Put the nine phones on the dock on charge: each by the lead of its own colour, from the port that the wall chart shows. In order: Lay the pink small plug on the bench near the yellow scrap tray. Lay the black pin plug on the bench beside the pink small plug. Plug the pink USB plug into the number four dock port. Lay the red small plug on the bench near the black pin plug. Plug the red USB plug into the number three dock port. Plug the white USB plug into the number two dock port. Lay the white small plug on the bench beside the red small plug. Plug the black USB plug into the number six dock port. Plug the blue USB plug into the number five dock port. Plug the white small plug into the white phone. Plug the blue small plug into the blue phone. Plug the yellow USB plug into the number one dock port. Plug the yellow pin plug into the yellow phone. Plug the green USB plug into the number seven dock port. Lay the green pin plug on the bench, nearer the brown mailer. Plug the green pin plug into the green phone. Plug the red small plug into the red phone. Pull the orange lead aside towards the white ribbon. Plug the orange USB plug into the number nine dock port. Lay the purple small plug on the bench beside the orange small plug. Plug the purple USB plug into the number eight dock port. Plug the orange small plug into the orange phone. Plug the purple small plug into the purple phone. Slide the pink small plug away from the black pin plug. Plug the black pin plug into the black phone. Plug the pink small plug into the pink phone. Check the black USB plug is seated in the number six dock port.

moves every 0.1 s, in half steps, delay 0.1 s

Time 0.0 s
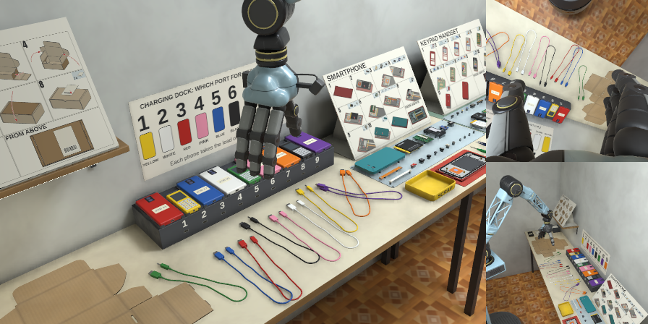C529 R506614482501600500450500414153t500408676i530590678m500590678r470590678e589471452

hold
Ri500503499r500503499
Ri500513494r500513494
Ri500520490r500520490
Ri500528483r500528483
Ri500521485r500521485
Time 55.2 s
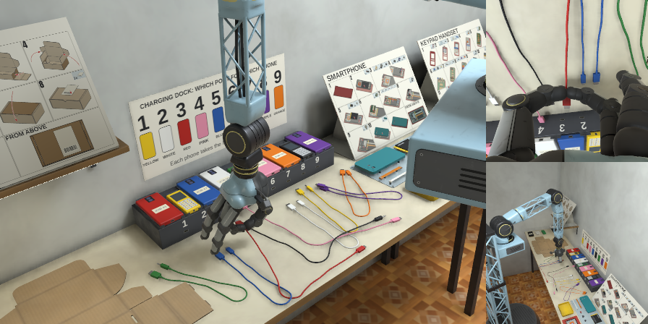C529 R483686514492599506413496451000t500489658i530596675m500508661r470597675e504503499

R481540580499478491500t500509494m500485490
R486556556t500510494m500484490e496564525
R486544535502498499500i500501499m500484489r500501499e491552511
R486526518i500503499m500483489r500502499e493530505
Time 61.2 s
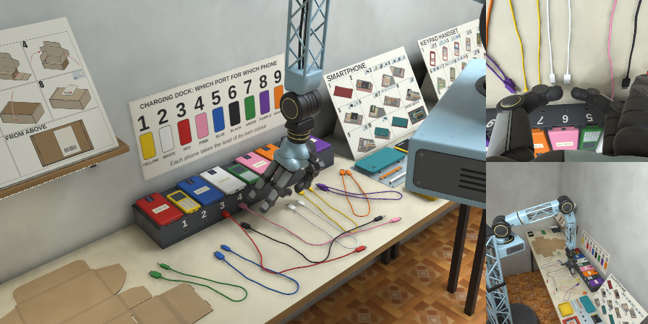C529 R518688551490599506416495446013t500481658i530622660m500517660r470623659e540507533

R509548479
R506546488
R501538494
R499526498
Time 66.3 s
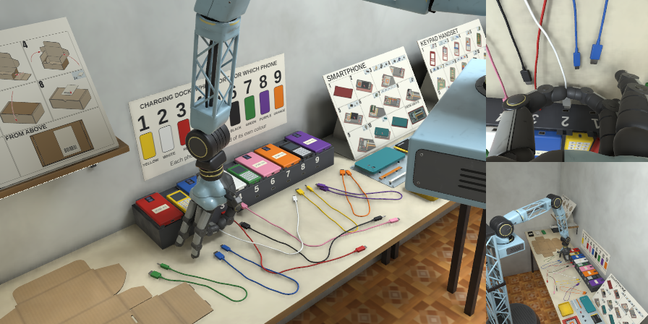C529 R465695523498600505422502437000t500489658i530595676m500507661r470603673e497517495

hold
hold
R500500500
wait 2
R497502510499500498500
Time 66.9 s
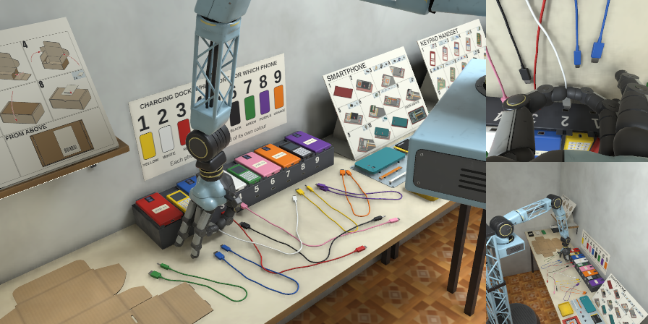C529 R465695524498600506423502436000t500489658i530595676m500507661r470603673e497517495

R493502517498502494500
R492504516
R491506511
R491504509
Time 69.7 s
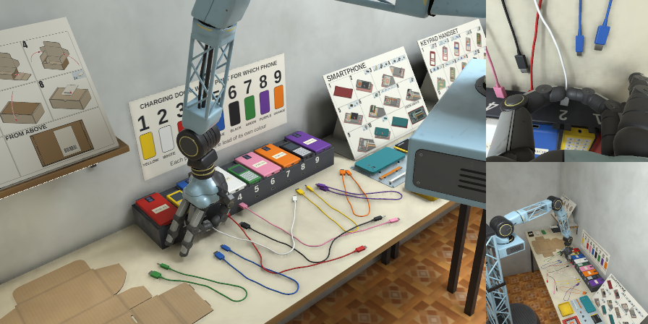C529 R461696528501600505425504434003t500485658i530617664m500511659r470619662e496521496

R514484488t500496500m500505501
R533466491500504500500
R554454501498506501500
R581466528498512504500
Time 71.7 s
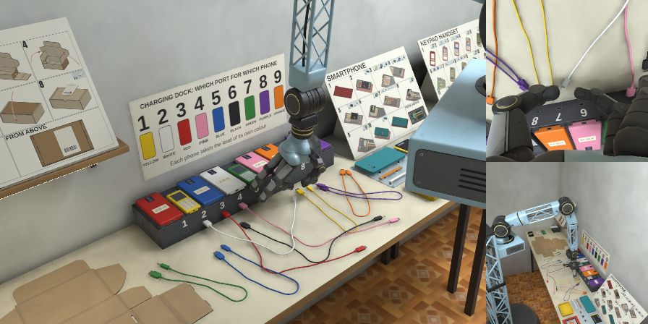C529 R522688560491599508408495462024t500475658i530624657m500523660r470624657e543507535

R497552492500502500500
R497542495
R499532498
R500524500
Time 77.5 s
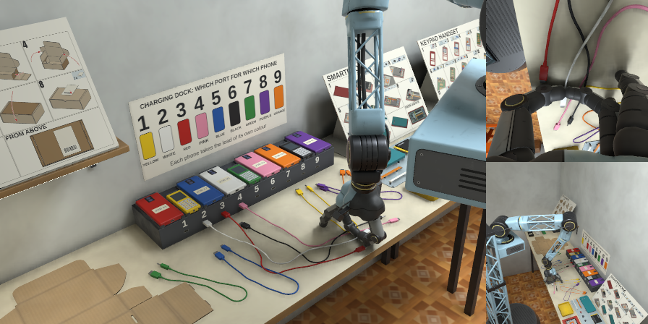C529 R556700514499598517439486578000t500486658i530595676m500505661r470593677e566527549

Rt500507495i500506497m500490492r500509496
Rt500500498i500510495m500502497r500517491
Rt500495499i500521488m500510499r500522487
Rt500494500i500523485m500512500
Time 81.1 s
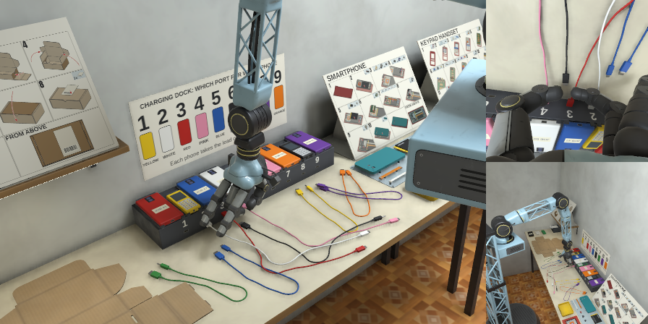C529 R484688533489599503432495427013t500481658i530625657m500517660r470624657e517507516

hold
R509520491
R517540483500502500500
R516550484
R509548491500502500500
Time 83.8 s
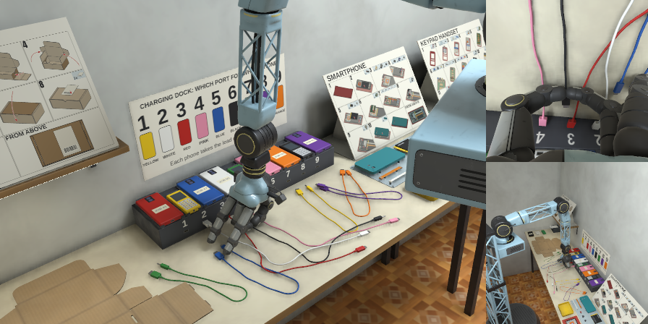C529 R487698530489599503431495428000t500487658i530618663m500507660r470618662e514517517

R500468500i500497502r500492506
R500482500i500495503m500491495r500492505
R500492503t500506497i500493505m500490494r500492505
Ri500492505r500492505
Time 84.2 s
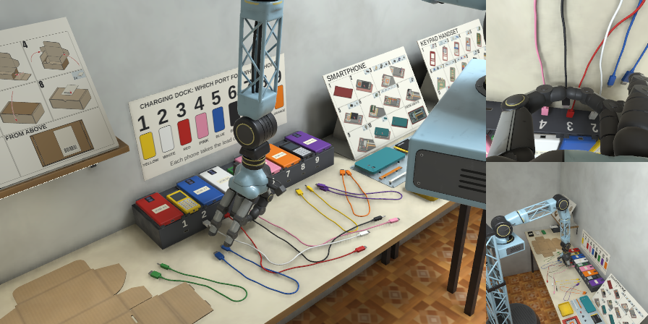C529 R487693530489599503431495428000t500487658i530613667m500507661r470609669e515511516

Rt500505498i500492505m500492496r500492505
Rt500505497i500495503m500492495r500495503
Ri500495502m500491495
Rt500506497i500496502m500490494r500498501
R501496502t500507496i500495503m500489493r500497501
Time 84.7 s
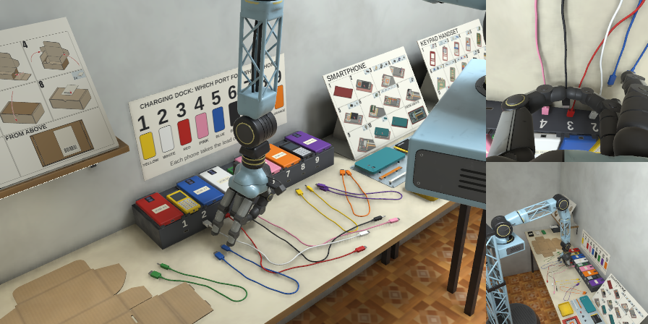C529 R487693530489599503431495428000t500488658i530603672m500507661r470601674e515511516

R508480519500504497500i500494503r500497501
R520466542499506496500r500496501
R542464563501508494500r500497501
R566470579501508494500i500498501
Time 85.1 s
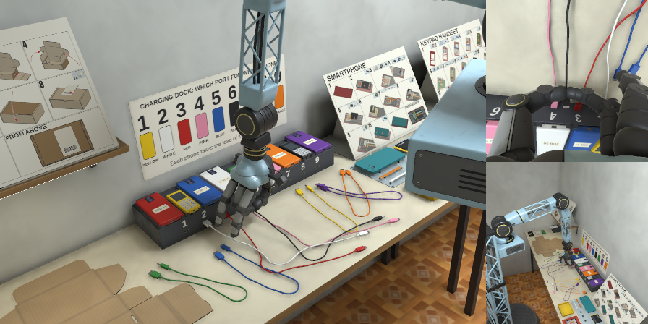C529 R490688536491600504429496430000t500488658i530597675m500507661r470596675e518508517

R582486577500508493500r500499501
R590504571500508493500
R584526563501508494500i500499500e541524540
R569540556501506494500e531538537
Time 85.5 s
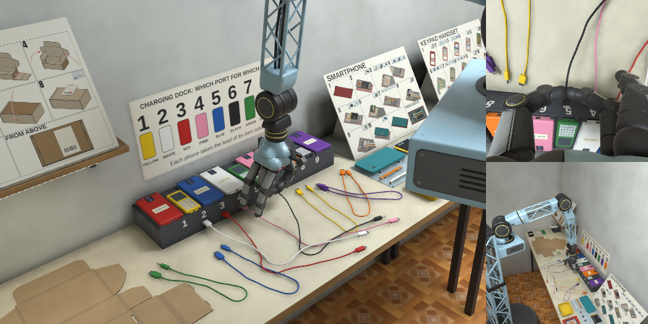C529 R509686552496600504425500434000t500488658i530595676m500507661r470595676e529505525

R537542542m500488493e512542524
R505534531
R494522516502502499500t500508495m500486491
R496510508t500507496i500499500m500489493r500499500
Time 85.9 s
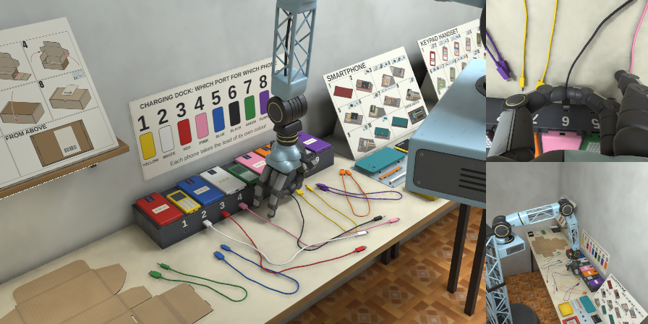C529 R515695561498600504423501436000t500488658i530594676m500507661r470595676e533514531

hold
R498502501
Ri500501500
R500500500r500501500
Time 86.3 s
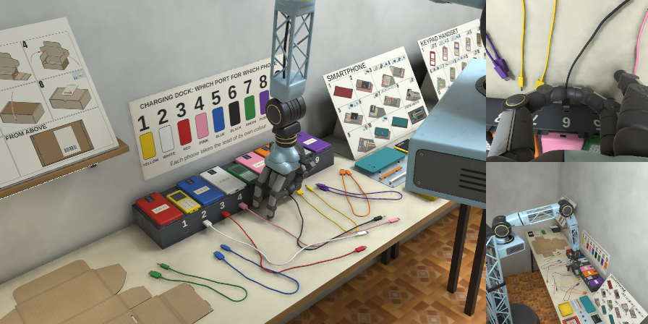C529 R514696561499600505423502436000t500488658i530593676m500507661r470594676e532515531

hold
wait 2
R495498506498500501500
R489498513498500504500
R488502514498500504500
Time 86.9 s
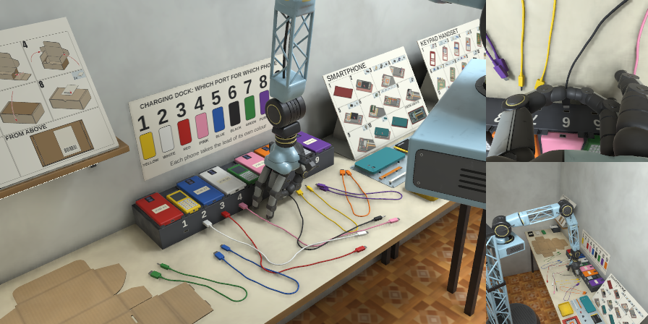C529 R514695562498600505423502436000t500488658i530595676m500507661r470595676e533515532

R488504511
R490504510
R490500510
R491498509
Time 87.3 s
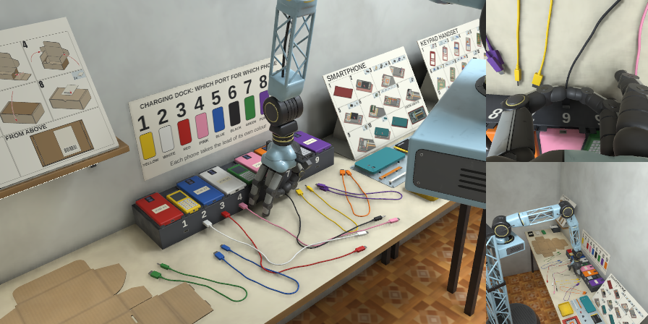C529 R511696565497600503423500436000t500488658i530595676m500507661r470595676e535517533

R491498509t500508495m500487492
Rt500509494m500485490
Rt500511494m500483489
Rt500512493m500481487
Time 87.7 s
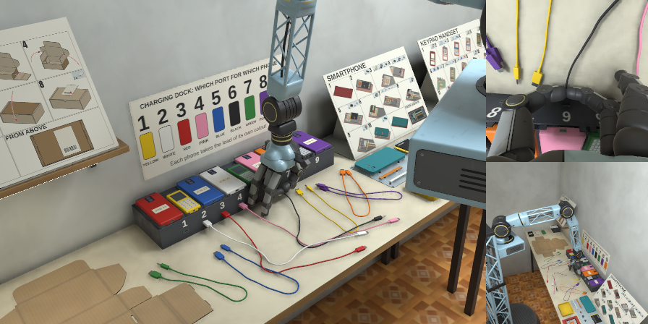C529 R511696565497600503423500437000t500488658i530595676m500507661r470595676e535518533

Rt500513492m500479486
Rt500514491m500478484
hold
R492498506500498503500
R489498508493496510500
R485498510486494518500e585512550
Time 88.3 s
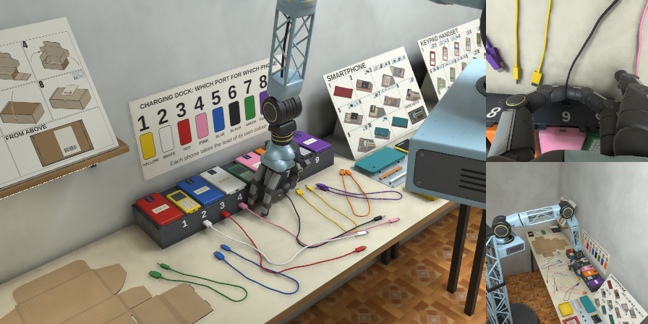C529 R511696565495600502423498436000t500488658i530595676m500507661r470595676e540518536

R486496515486494518500
hold
R484496509499498506500t500513492i500501500m500479486r500501499
R487496506
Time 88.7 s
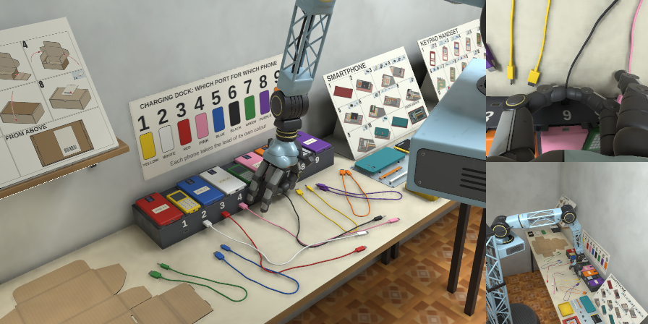C529 R510696566487599494426487434000t500488658i530594676m500507661r470595677e549520542

Rt500514490m500478484
hold
hold
R495498503500500500500t500513491i500501499m500480485r500502499
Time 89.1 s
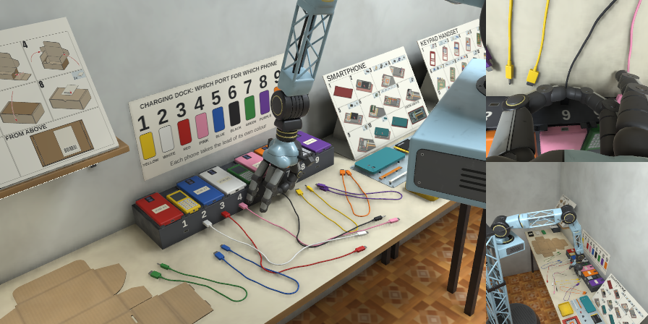C529 R510696565486599494426486434000t500488659i530596676m500507661r470595676e551520542

R500500500t500506495i500512493m500490492r500506497
R503500498t500497498i500524485m500504497r500515492
R504498495t500493500m500510499r500519489
R509492491t500493500i500515489m500511500r500517489
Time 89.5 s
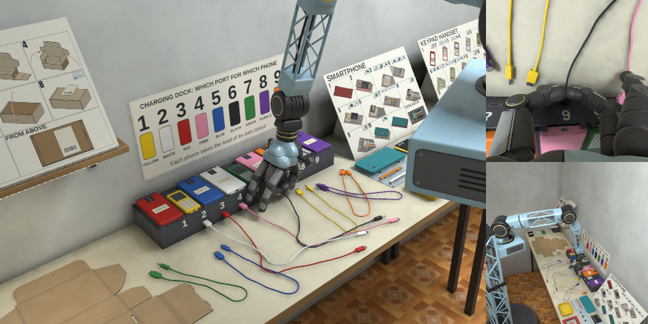C529 R510696565486599494426486434000t500487658i530607670m500507660r470601673e551520542

R510482486i500509493m500508501r500514490
R507466468t500498500i500506495m500503500r500510492
R497454448r500507494
R468466427502500499500m500499500
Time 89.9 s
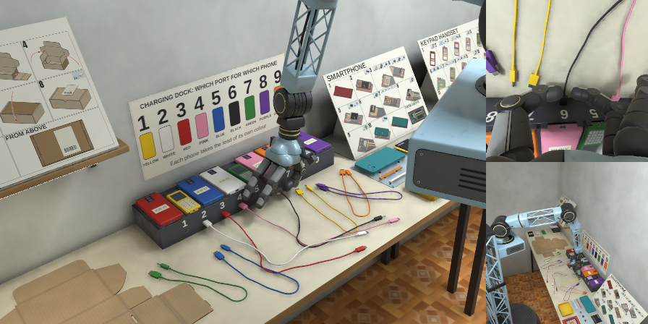C529 R511691560486599494426486434013t500481658i530624658m500517660r470622659e551511540

R439488411503502498500r500502498
R424500404503502498500
R423500405506502498500
R426498406
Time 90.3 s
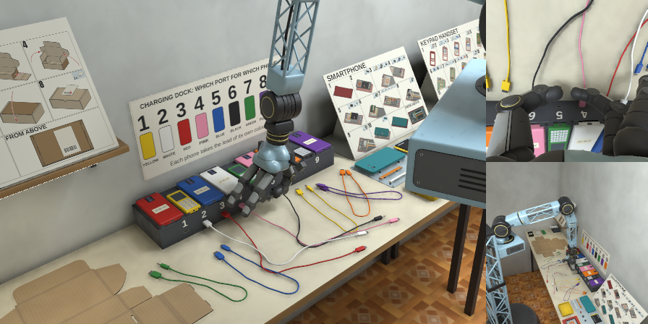C529 R500688544487599496425488435012t500481658i530624657m500516660r470624657e537508532

R424500404504502499500
R424500404506502498500
R424500404505502497500
R426500406503502498500
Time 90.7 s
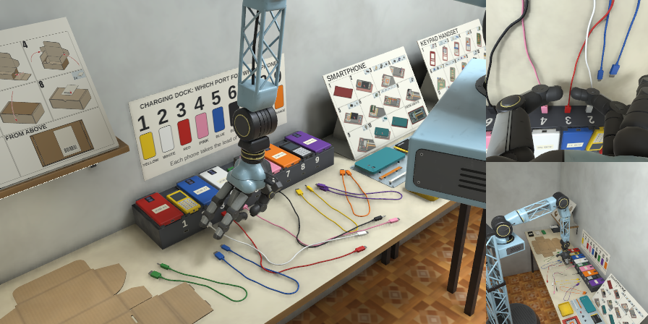C529 R482687521488599501424491436012t500481658i530625657m500516660r470624657e510506508

R432500411504502499500
R449500431
R464498452502500499500
R480498475502500499500
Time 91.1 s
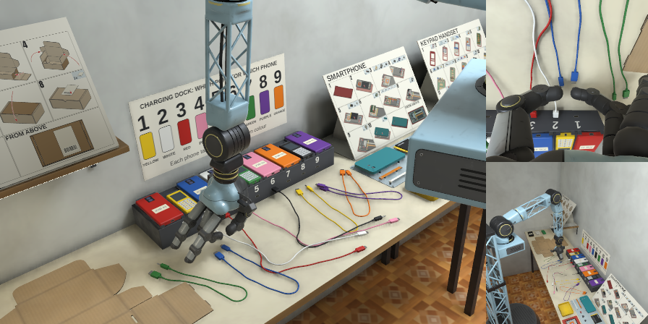C529 R469688504489599504423494437012t500481658i530625657m500516660r470624657e497506491

R489500488
hold
R499500498
hold
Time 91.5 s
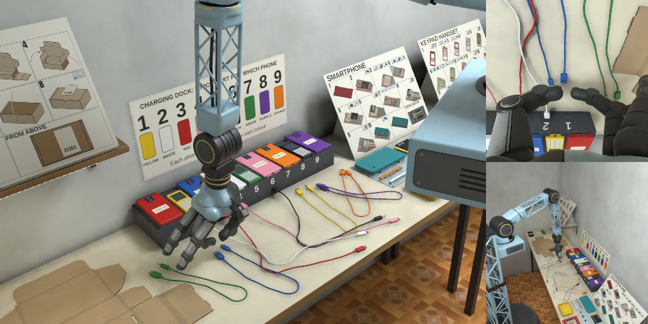C529 R467688501489599504423495437012t500481658i530625657m500516660r470624657e496506488

hold
R511520492500502500500
R520542486500504500500
R518552487
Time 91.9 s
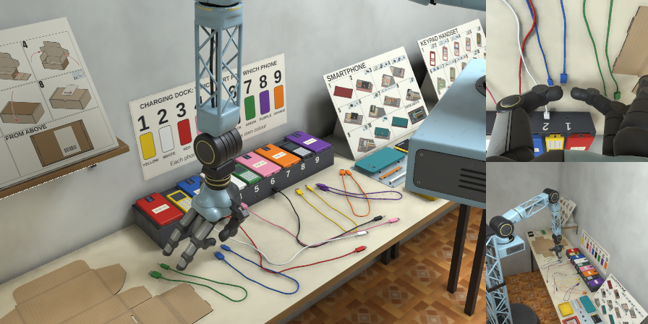C529 R468691500490599504422495438012t500481658i530625657m500516660r470624657e495510488

R510548493501502502500
R505538497
R502528499
R500516500
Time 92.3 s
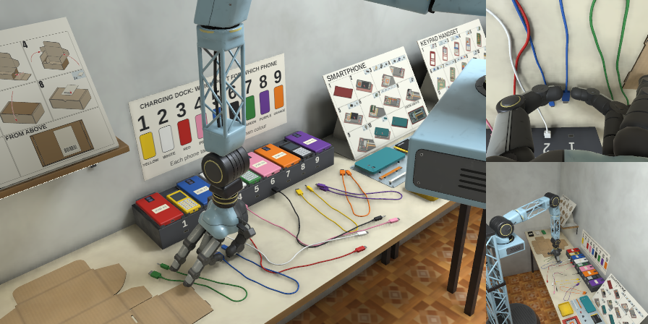C529 R470699499489599505421495439012t500481658i530625657m500516660r470624657e493516489

R500508500
R500504500
hold
Rt500500501
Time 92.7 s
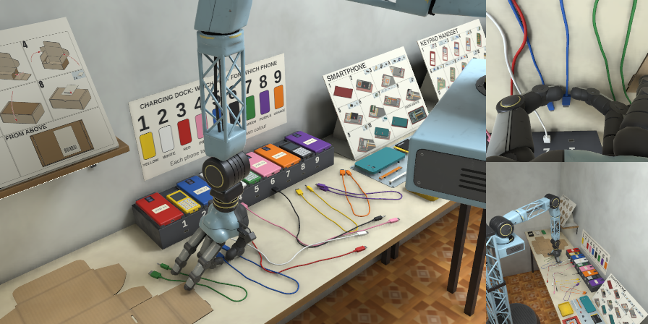C529 R470701499489599505421495439012t500482657i530625657m500516660r470624657e493518489

hold
Rt500500502
Rt500499502
Rt500500501m500499500
Rt500504501m500495500
hold
Rm500495500
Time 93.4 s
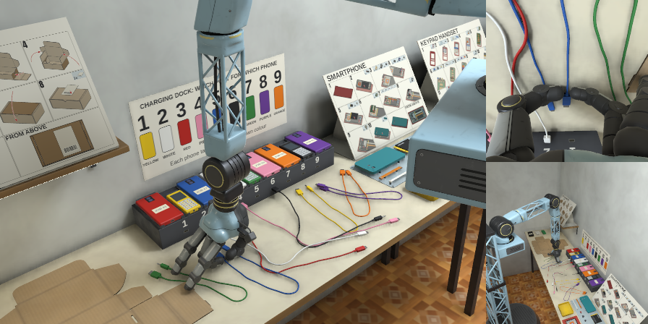C529 R470701499489599505421495439005t500484657i530625657m500513660r470624657e493518489

Rt500503501m500495500
Rt500503501m500495500
Rt500503501m500495500
Rt500503501m500495500
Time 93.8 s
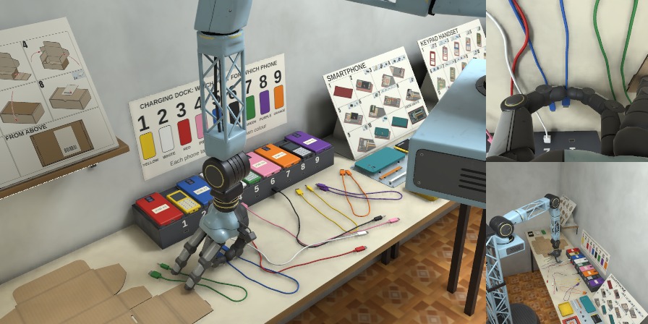C529 R470701499489599505421495439000t500487657i530625657m500508660r470624657e493518489

Rt500499501m500499500
Rt500504497i500497503m500492495r500499502
Rt500509494i500493506m500484489r500496503
Rt500513492i500493506m500479485r500493506
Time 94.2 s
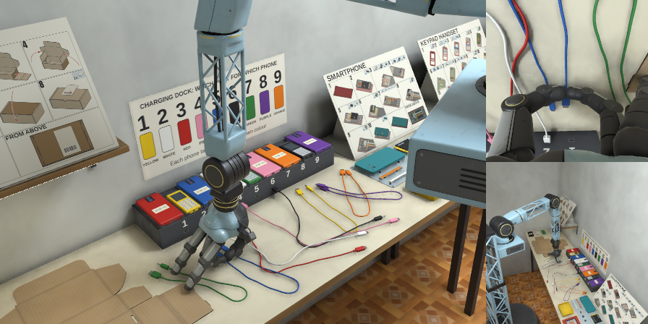C529 R470701499489599505421495439000t500487657i530623658m500507660r470625657e493518489

R500502500i500492506r500492506
R500492500i500492506r500492506
R500480500t500510494i500492506m500483489r500492506
R500468500t500508496i500492505m500486492r500492505
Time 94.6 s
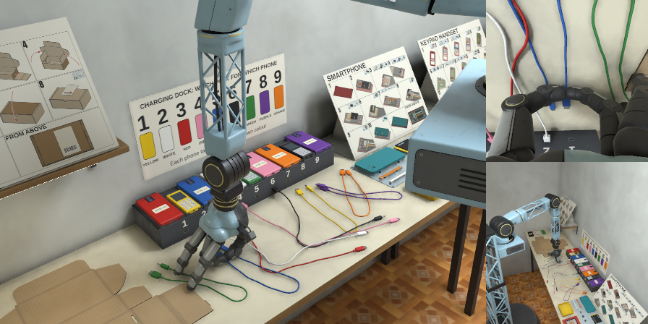C529 R470700499489599505421494439000t500488657i530615665m500507660r470615664e493518490

R502460499t500506497i500492505m500490494r500492505
R500466500t500504498i500492505m500493496r500492505
R500480500t500503499i500495503m500495497r500496503
R500492500i500499500r500500501
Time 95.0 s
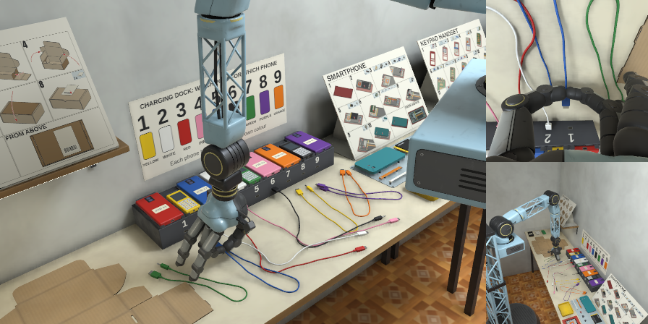C529 R470693499489599505421494439000t500488658i530606671m500507661r470605671e494511488

Ri500503498m500494496r500503498
Rt500504498m500493496r500502499
Ri500501500m500492495r500499500
Rt500505497i500497502r500497502
Ri500495503m500491495r500495502
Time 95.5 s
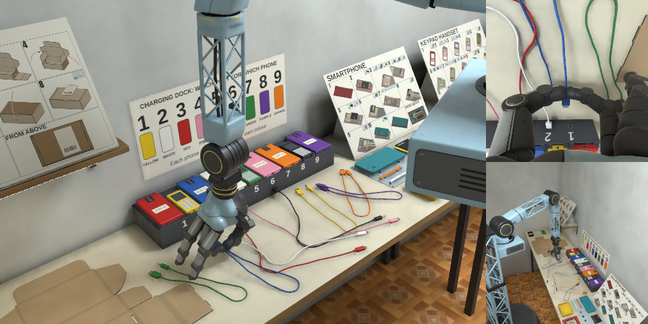C529 R470693499489599505421494439000t500488658i530607670m500507661r470606670e495510488

R501496504t500506497i500494503m500490494r500495503
R504476519499500498500t500506496i500494503r500495503
R511452539i500494503m500489493r500495503
R527438562500498497500t500507496i500495502m500488493r500495502
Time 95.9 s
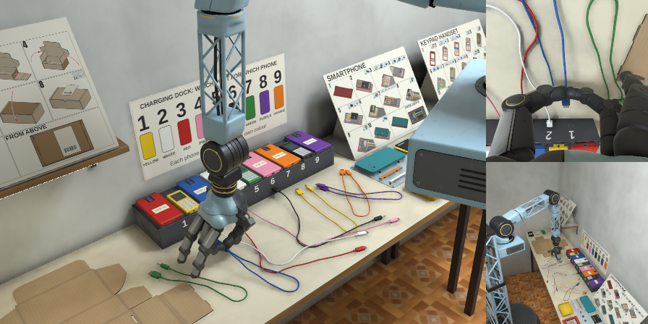C529 R471689502490599505421495439000t500488658i530600673m500507661r470601674e498505490

R547438580i500496502r500496502
R564450587498498497500r500497501
R575464592t500509495m500486491
R580480592500500497500m500485490
